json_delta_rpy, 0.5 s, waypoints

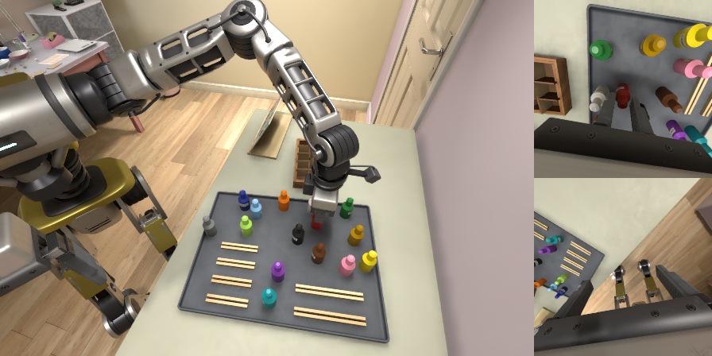R 403 16 267, 0 0 -100, 0 -100 0, 110. L 438 464 67, 0 0 -100, 61 -79 -1, 26. Base. Camera 623 184 560, -54 38 -75, 62 79 -4

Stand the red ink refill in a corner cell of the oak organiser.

{"right": {"position": {"x": -0.1, "y": 0.0, "z": 0.1}}, "left": {"position": {"x": 0.0, "y": 0.0, "z": 1.4}, "grip": 0.00}}
